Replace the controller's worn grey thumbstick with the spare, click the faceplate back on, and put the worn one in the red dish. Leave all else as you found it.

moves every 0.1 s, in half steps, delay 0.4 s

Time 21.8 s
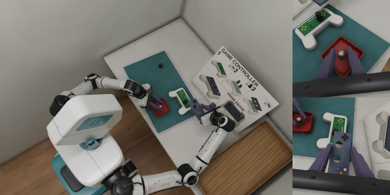C567 R581812363472577557590500544053e556787270 L533825369567573486479500402032e431817404

L503472568500478500500
L504484589500472500500
L502492603500468500500e488492511
L504496608500466500500e488494509
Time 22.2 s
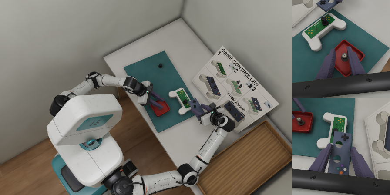C567 R581812363472577557590500544053e556787270 L533817374567573489484500401032e433813406

L504496608502466501500
L503496610503466499500
L503496610501464498500
L504496608501464498500
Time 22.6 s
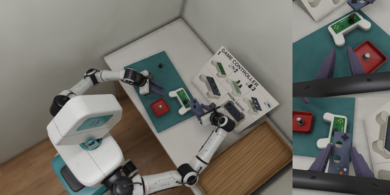C567 R581812363472577557590500544053e556787270 L534815395568573504507500400032e430811409

L502496607500466500500
L500500603500468500500
L499504593503470499500
L499514570503476499500
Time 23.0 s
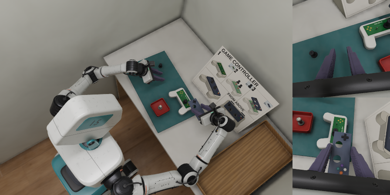C567 R581812363472577557590500544053e556787270 L534814419565573522533500406032e430808411

L501520548500484500500
L500520526500492500500
L499516509
L499510502
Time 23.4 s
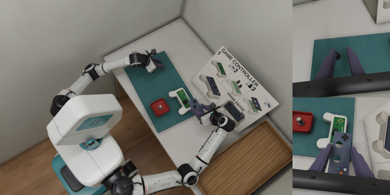C567 R581812363472577557590500544053e556787270 L534815437559573535551500414032e430805413

hold
hold
L504510498
L506520499
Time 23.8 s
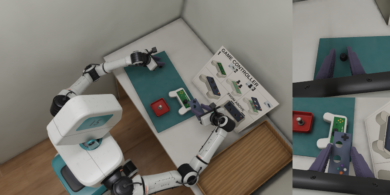C567 R581812363472577557590500544053e556787270 L534819442557573538555500417032e430806412

L506528499
L503528499
L503524499
L500518500
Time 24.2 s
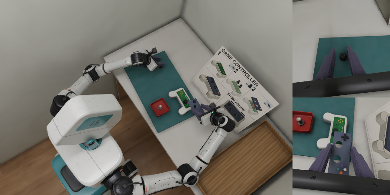C567 R581812363472577557590500544053e556787270 L535821442557573538555500417032e430807412

L500510500
hold
hold
L500500500500500500468
